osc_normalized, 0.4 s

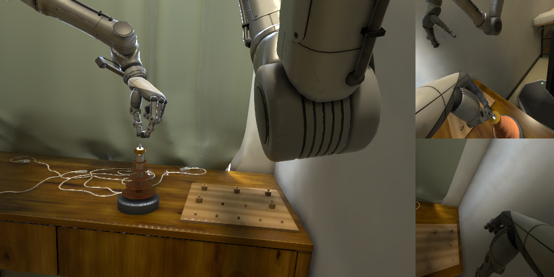R 561 14 370, 0 0 -100, 100 0 0, 104, tips 9 -10 133, 25 112 135, 7 113 135, -11 113 131. L 396 324 207, -16 -8 -98, -28 96 -3, 2, tips 17 -39 134, 17 -64 135, 7 -49 68, -11 -47 60. Camera 26 -244 323, 72 67 -18, 69 -73 7

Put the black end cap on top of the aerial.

[0.002, 0.000, -0.001, 0.000, 0.000, 0.000, -1.00, 0.000, 0.000, 0.000, 0.000, 0.000, 0.000, 0.000, 0.000, 0.000, 0.000, 0.000, 0.000, -0.032, 0.033, -0.066, 0.000, 0.000, 0.000, 1.00, -0.006, 0.050, 0.013, -0.006, -0.044, 0.014, 0.001, 0.000, 0.007, 0.000, 0.003, 0.007]
